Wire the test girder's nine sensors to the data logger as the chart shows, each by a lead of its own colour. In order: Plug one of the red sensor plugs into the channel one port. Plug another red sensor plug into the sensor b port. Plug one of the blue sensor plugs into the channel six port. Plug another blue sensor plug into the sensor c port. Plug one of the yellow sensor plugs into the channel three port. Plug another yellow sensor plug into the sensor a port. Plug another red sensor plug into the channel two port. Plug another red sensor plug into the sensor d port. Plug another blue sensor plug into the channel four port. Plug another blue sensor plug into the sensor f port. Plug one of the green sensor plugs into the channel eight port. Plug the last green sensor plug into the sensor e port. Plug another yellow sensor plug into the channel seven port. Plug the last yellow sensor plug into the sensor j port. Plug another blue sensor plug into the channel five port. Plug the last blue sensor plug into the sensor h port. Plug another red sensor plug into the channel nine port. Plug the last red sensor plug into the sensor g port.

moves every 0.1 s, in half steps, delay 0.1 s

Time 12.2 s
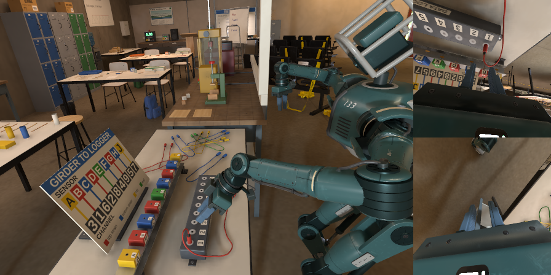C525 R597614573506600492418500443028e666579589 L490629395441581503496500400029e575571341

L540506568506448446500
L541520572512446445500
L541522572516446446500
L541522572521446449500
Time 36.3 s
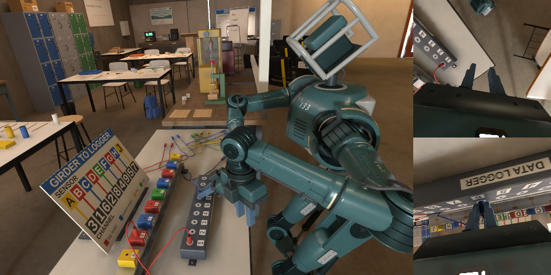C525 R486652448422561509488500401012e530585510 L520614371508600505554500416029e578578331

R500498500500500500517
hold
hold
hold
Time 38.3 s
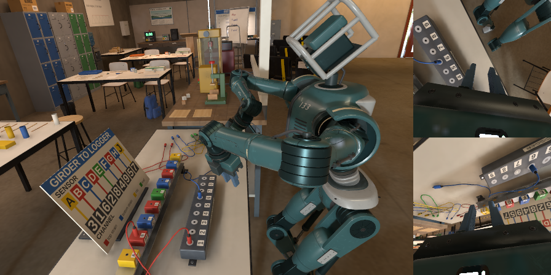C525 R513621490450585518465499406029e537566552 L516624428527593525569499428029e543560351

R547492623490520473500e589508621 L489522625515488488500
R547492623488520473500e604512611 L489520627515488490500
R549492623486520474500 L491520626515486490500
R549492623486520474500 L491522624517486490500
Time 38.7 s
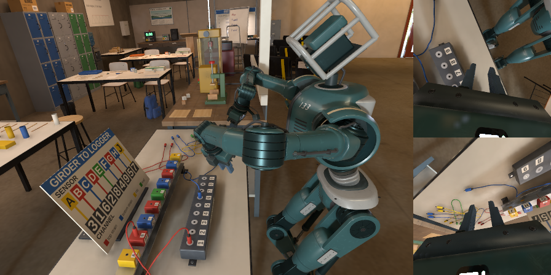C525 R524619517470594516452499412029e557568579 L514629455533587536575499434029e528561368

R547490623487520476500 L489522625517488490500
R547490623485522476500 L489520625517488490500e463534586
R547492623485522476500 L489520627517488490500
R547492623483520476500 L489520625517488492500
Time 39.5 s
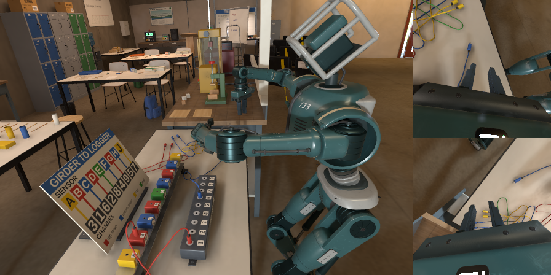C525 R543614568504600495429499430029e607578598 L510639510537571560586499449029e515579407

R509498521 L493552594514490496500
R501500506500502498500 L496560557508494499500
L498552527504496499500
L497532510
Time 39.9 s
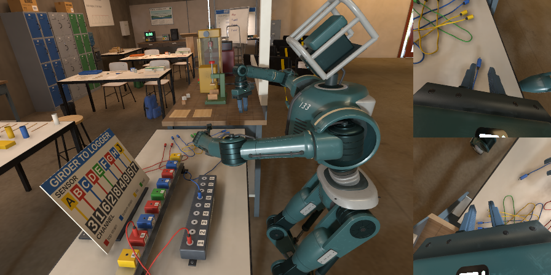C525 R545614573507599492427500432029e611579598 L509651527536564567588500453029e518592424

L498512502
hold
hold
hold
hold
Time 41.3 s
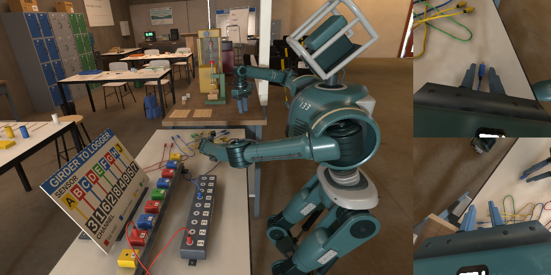C525 R545614573507599492427500432029e611579598 L514664537536564568588500453029e524602437

L500512502
hold
hold
hold
L500504500500500500471
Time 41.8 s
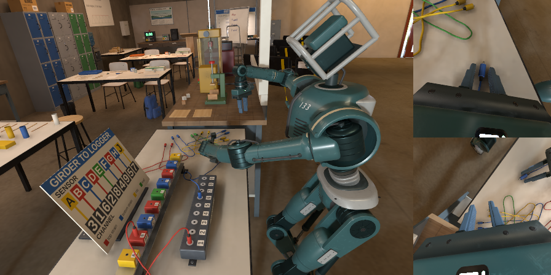C525 R545614573507599492427500432029e611579598 L514665538536564568588500453029e526604438

hold
hold
hold
hold
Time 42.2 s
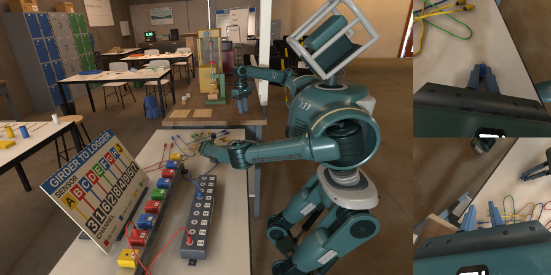C525 R545614573507599492427500432029e611579598 L514665538536564568588500453013e526604438

hold
L500494498
L495476493
L487446478498502502500
L480416460494504503500
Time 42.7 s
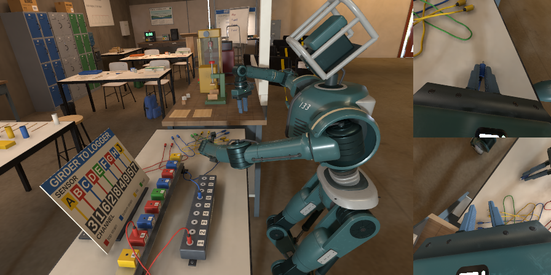C525 R545614573507599492427500432029e611579598 L513663537536564568588500453013e525603437

L470408442489510506500
L459418423483518510500
L453436407476524515500e486424468
L448454398470528520500e493428479
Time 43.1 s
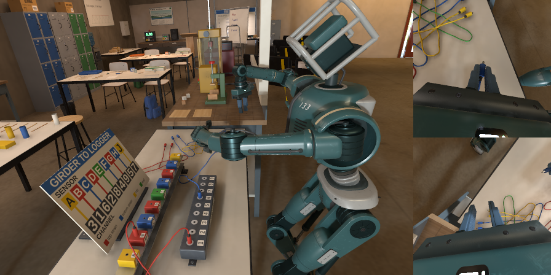C525 R545614573507599492427500432029e611579598 L506645525537571560585501447013e518588427

L445466392469528522500e496438482
L443470391469530524500e501444478
L443470391472530528500e499446478
L443470391474530530500
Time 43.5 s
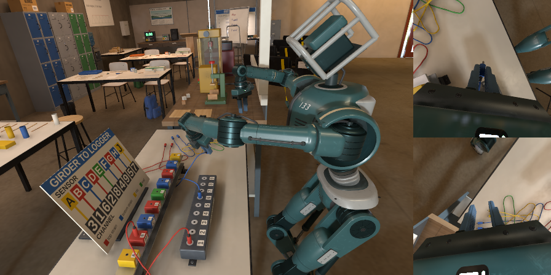C525 R545614573507599492427500432029e611579598 L495636502533588535572501430013e517573421

L443470391474530530500
L443472391476530531500
L443472391478530533500
L443470393480530533500e513450448
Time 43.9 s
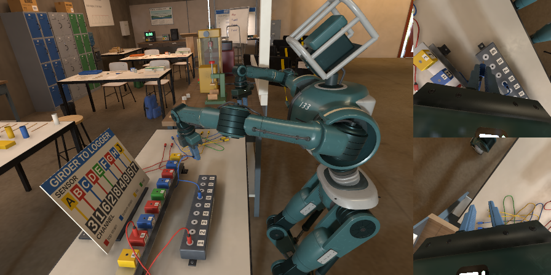C525 R545614573507599492427500432029e611579598 L482629478517598512554501416013e517563412

L441468393481530535500
L441468393483530537500
L441468393487530536500
L441470391489528538500
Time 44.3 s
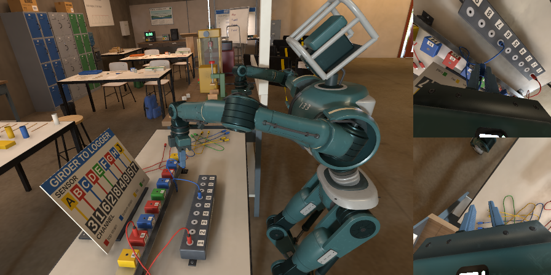C525 R545614573507599492427500432029e611579598 L469623454491600497533500406013e521553399

L441468393491528538500
L441468393493528537500e538486410
L441472393497530539500e542496408
L441478395499530540500e543528397
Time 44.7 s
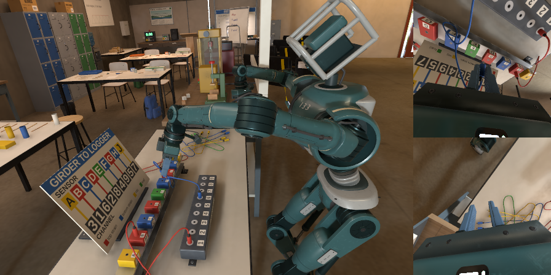C525 R545614573507599492427500432029e611579598 L456616430462592496511500401013e527549379

L447508404501526536500e534552409
L455556421502520528500e523562432
L469582448501514520500e510566456
L487582478e497558480
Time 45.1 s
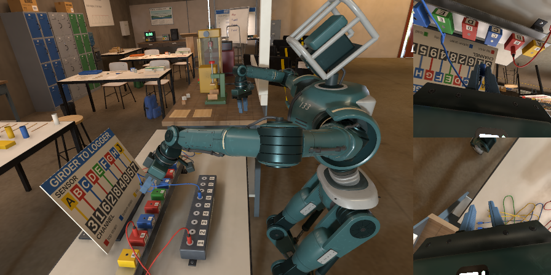C525 R545614573507599492427500432029e611579598 L445619409439579506491500400013e535558360

L497560496e494534497
L500534502e494514503
L500514502
L500504500
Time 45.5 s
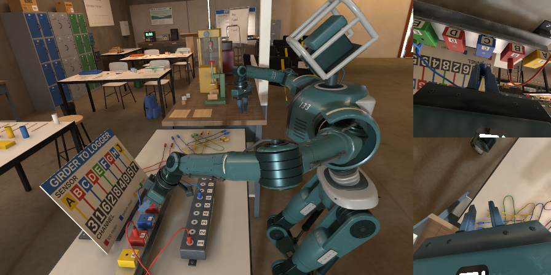C525 R545614573507599492427500432029e611579598 L443632406436577508488500401013e534566358

hold
hold
hold
hold
L500510502
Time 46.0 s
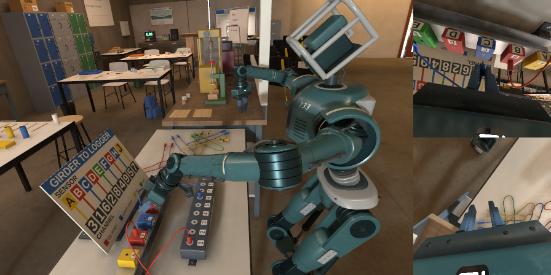C525 R545614573507599492427500432029e611579598 L443633406436577508488500401013e534567358

L501522504
L500522502
L500514500
L500512500
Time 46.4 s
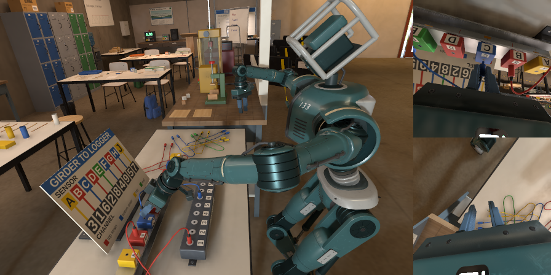C525 R545614573507599492427500432029e611579598 L443636407436577508488500401013e533568359

L502516500
L502522500
R500500500 L504530499
L504534499
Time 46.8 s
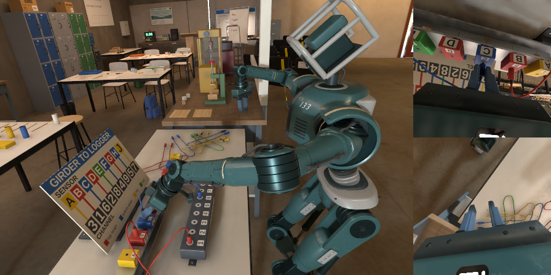C525 R545614573507599492427500432029e611579598 L443638407435576508488500401013e533569359

L504538499
hold
hold
hold
L502518500
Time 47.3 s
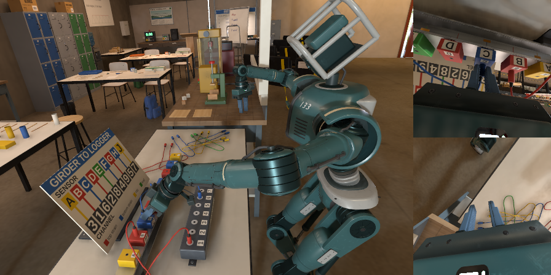C525 R545614573507599492427500432029e611579598 L443639407434575508488500401013e533570359

L502508500
L500502500
L500498500
L500496500
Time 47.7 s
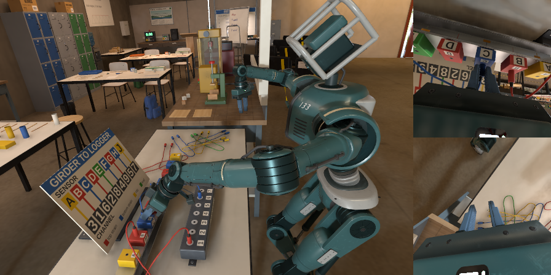C525 R545614573507599492427500432029e611579598 L443639407436576508488500401013e533570359

hold
hold
L502496500500500500516
hold
hold
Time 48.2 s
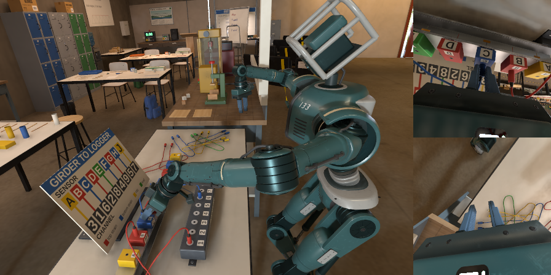C525 R545614573507599492427500432029e611579598 L443639407437577508488500401014e532570359

L500502500
hold
hold
R496504503498496498500 L506490499
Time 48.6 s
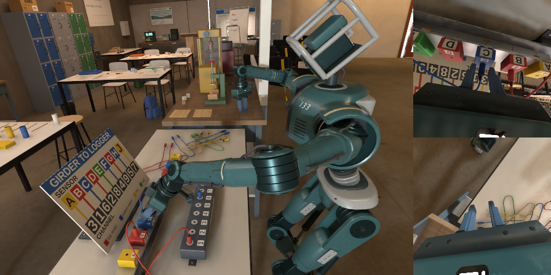C525 R545614573507599492427500432029e611579598 L443639407436577508488500401029e533570359

R487510506495486495500 L516474498
R473522510488472487500 L528446496
R460534516483456478500 L540414495e536462471
R450542521482444470500e402490491 L547396490499496496500e542456470
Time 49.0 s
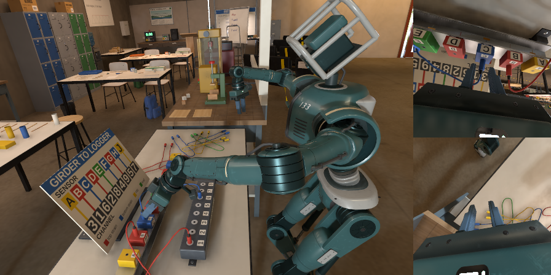C525 R542616574513599489435500424029e606578598 L447633406436577508488500401029e536567356

R447544523483440466500 L552396481499490490500e543456474
R445542524487440465500 L568424467499482478500
R442546522489440463500e373494453 L594464451500474468500
R440546522495438462500e366482435 L609492443501468464500
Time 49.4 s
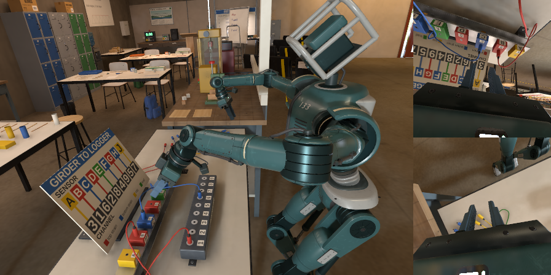C525 R530626579542590489474500404029e582577594 L459612402442582503496500400029e545558350

R441544524501438464500e370484419 L615506440503466461500
R443550526505440465500e380504407 L615508442505466459500
R447560527508444467500 L615508442507466459500
R461568521509454475500 L615508442509466460500
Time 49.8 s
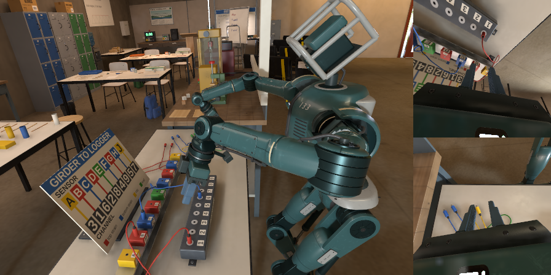C525 R519635583564576508514499401029e554576577 L480611391464593495517501401029e556560342

R484570512506474487500 L615510442513466462500
R497556508503488496500 L614508444515466464500
R501532506 L606506447516468468500
R500512502 L581506459513476474500
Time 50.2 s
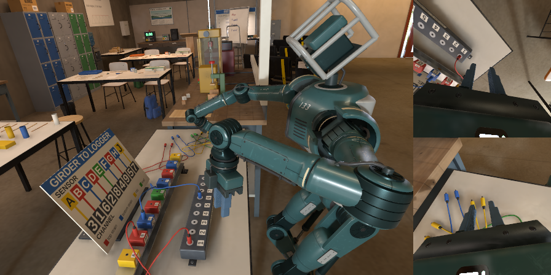C525 R512650587570564530540499408029e543587565 L508613377495600499544501410029e570570333

L547504475506486483500
L521502489501494492500
hold
R500500500
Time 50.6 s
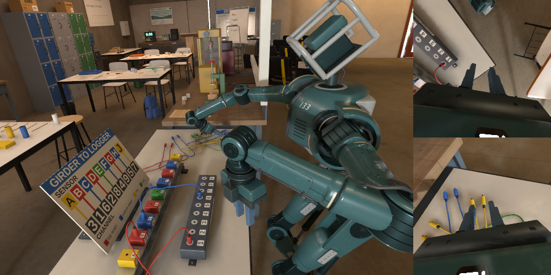C525 R512652587570564531541499409029e543588565 L520614371508600505554500416029e578578331

hold
hold
R508506503500502500500
R517514508
R528528512500504500500
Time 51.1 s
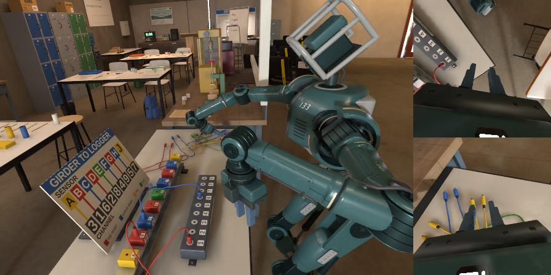C525 R513652587570564531540500409029e544588566 L520614371508600505555500416029e578578331

R536538515500506500500
R534542516
R526538511500502500500
R515528506
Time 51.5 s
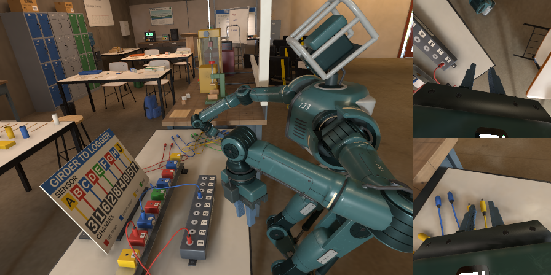C525 R520660591571564529538500407029e548591570 L520614371508600505555500416029e577578331

R506520503
R502512500
hold
hold
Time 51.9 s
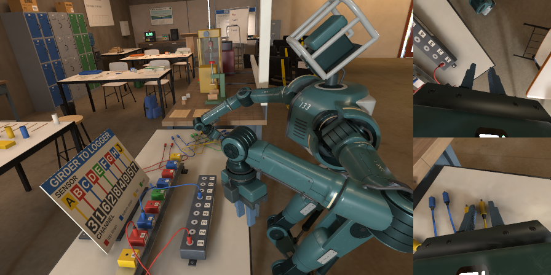C525 R522664591571564529537500407029e549593571 L520614371508600505555500416029e577578331

R500508500500500500471
hold
hold
hold
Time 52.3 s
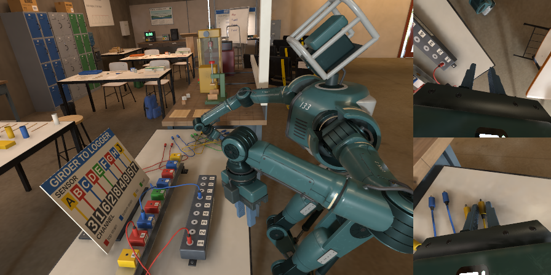C525 R522664591571564529537500407014e548593570 L520614371508600505555500416029e578578331

hold
hold
R500504502
R498490502e501486504
R496468501e505470509
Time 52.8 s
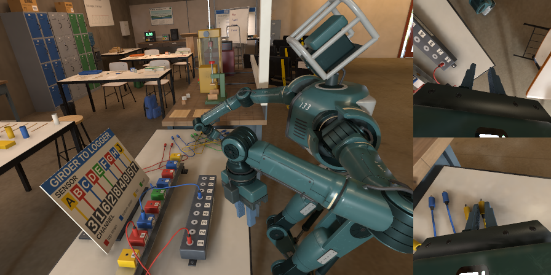C525 R522664591572564528537500407012e548593570 L520614371508600505555500416029e578578331

R489430495498500502500e504454516
R485404494497502505500e511442521
R483392492495502511500e522434525
R483390492492502517500e530432530
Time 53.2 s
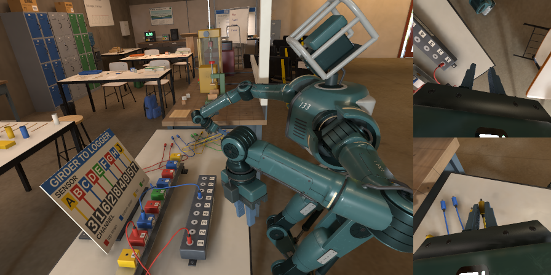C525 R520651591570566528537500407012e550584574 L520614371508600505555500416029e577578331

R479394493488502530500e545434536
R477400493483504541500e558440541
R475408493481506551500
R475416491478504558500
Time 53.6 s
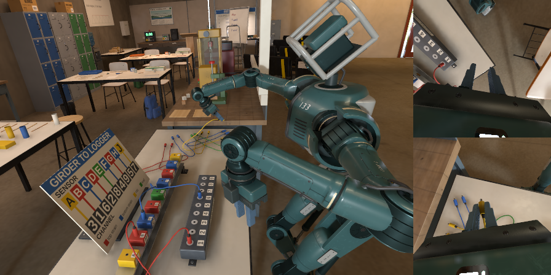C525 R515627589554582520535500407012e560569582 L520614371508600505555500416029e577578331

R475420491478504560500
R473420492478506561500
R471418492480506561500
R470414490480504559500
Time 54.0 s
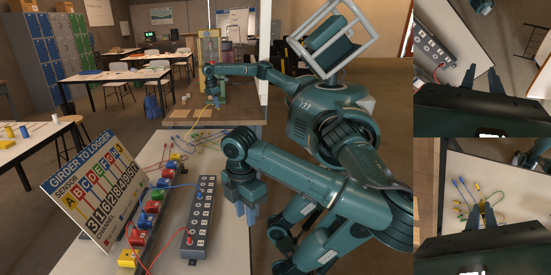C525 R510608587512599504532500405012e578564591 L520614371508600505555500416029e578578331

R468410490481504555500
R466404490485506551500e538494509
R464400489486506546500e527490504
R464396489488504544500e512488500
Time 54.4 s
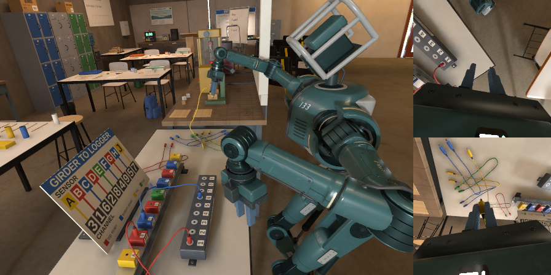C525 R504590585474596492529500404012e589565595 L520614371508600505555500416029e578578331

R462396491489506540500e504486497
R462394491491506538500e495480495
R464394489491504536500
R464394489491506536500
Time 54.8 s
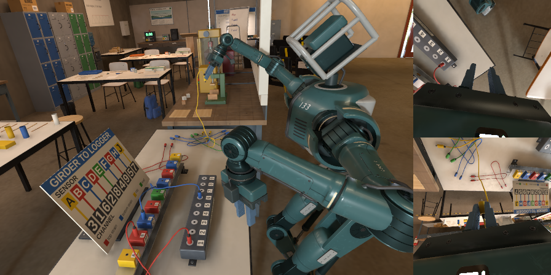C525 R496567583445582486525500403012e590561594 L520614371508600505555500416029e578578331

R462394491493506537500
R462394491493506537500
R462394491493506537500
R464396489493506535500e484474486
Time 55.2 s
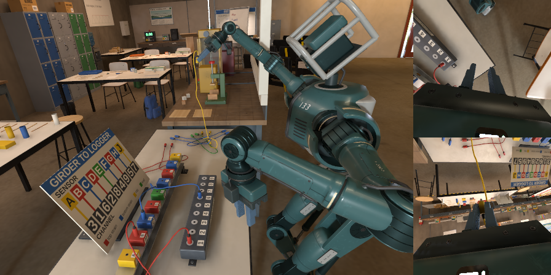C525 R487540580422560483521500402012e587557592 L520614371508600505555500416029e577578331

R471412492494504531500e492476489
R479432495497504525500
R486460498498502514500
R494482499499500506500
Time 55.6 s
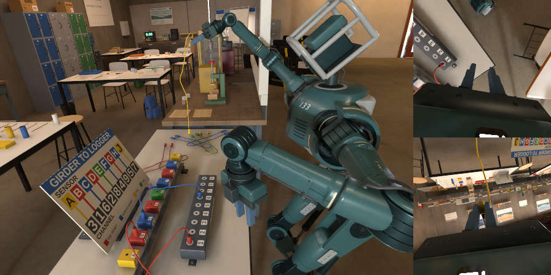C525 R481522578411542484518500402012e584552589 L520614371508600505555500416029e577578331

R498496498
hold
R500500500
hold
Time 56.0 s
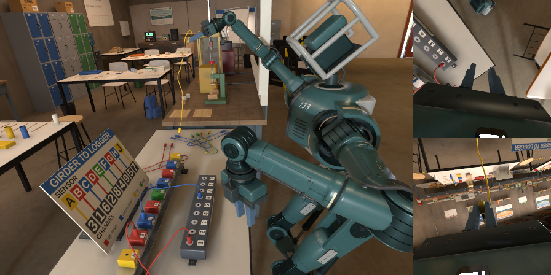C525 R480518578409538484518500402012e584551589 L520614371508600505555500416029e578578331

hold
hold
hold
hold
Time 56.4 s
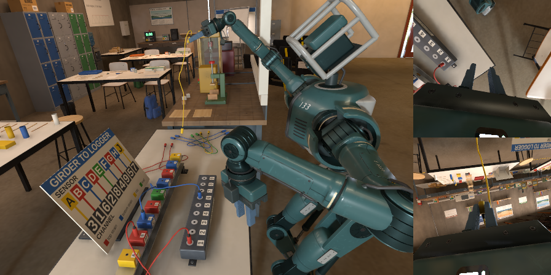C525 R480518578409538484518500402012e584551589 L520614371508600505555500416029e578578331

R502500500
hold
hold
hold
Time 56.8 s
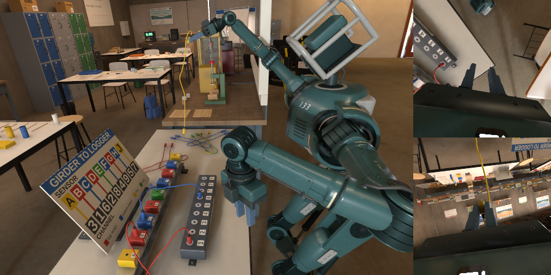C525 R480519578409538484518500402012e584551589 L520614371508600505555500416029e578578331

hold
hold
hold
hold
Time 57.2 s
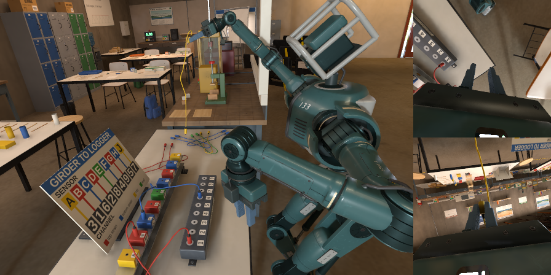C525 R480518578409538484518500402012e584551589 L520614371508600505555500416029e578578331

hold
hold
hold
hold
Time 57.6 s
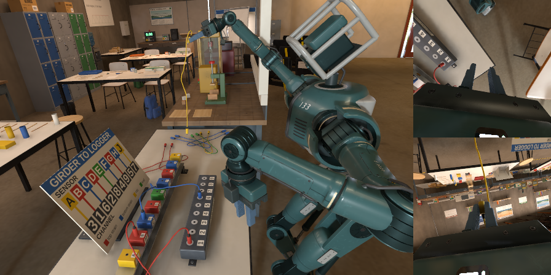C525 R480518578409538484518500402012e584551589 L520614371508600505555500416029e578578331

hold
hold
hold
hold
